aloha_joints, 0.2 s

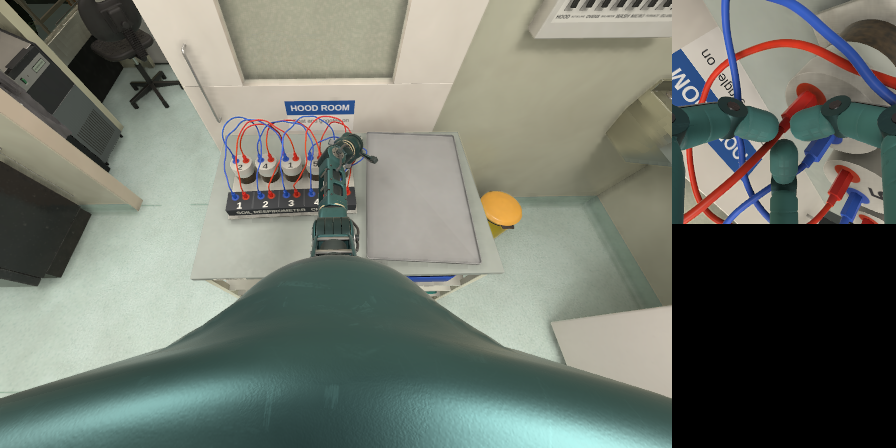R joints -1 36 50 -59 -36 -79, 752 -35 989, 65 4 -76, -47 80 -36, 12, tips 0 -13 136, 12 7 137, -13 8 137. Torso joints 808. Base. Head 0 63. Camera 92 0 1683, 46 0 -89, 0 -100 0
[-0.024, 0.635, 0.876, -1.024, -0.629, -1.379, 0.08, 0.000, -0.013, 0.136, 0.012, 0.007, 0.137, -0.013, 0.008, 0.137, 0.808, 0.000, 0.000, 0.000, -0.001, 1.099]

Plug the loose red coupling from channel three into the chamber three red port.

[-0.025, 0.639, 0.864, -1.037, -0.630, -1.370, 0.02, 0.000, -0.009, 0.137, 0.007, 0.004, 0.136, -0.008, 0.005, 0.136, 0.808, 0.000, 0.000, 0.000, 0.001, 1.098]
